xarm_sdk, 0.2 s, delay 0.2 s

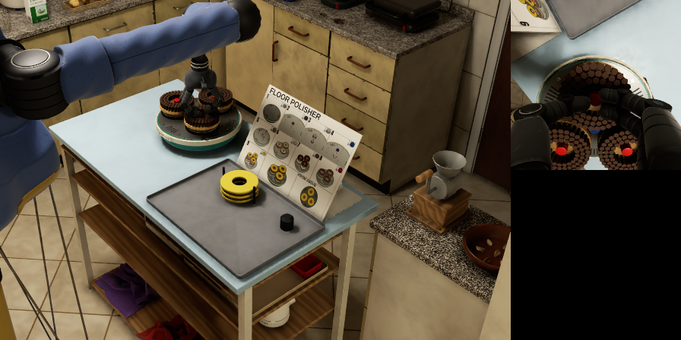R 851 -154 142, 0 0 -100, -64 77 0, 12, tips 0 -20 158, 15 14 161, -15 16 161. Base. Camera -885 -1337 1393, 71 40 -58, 49 -87 1
arm.set_servo_cartesian([851.3, -154.4, 142.0, 179.9, -0.1, -140.0])
arm.set_gripper_position(67)
arm.move_thumb(0.0, -19.6, 158.2)
arm.move_index(15.2, 13.5, 160.9)
arm.move_middle(-15.2, 16.2, 160.7)
base.move(0.0, 0.0, 0.0)

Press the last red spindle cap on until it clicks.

arm.set_servo_cartesian([849.4, -152.3, 152.5, 179.8, 0.0, -140.0])
arm.set_gripper_position(288)
arm.move_thumb(0.0, -38.7, 163.9)
arm.move_index(15.2, 39.6, 167.3)
arm.move_middle(-15.2, 39.4, 167.2)
